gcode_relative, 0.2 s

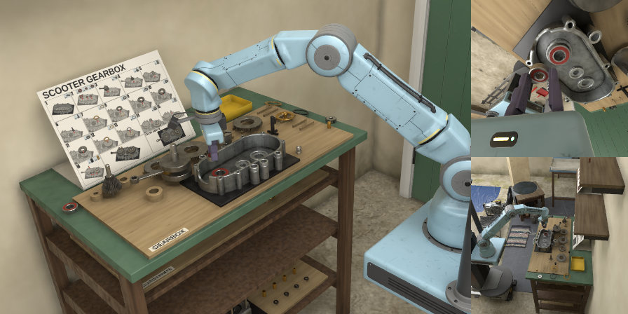R 616 285 133, 0 1 -100, 87 -50 0, 30. Camera -407 1078 847, 66 -56 -50, -68 -73 -8

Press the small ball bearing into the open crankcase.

G91 G1 X6.5 Y-43.2 Z-10.2 A0.0 B0.0 C0.0 S20.5
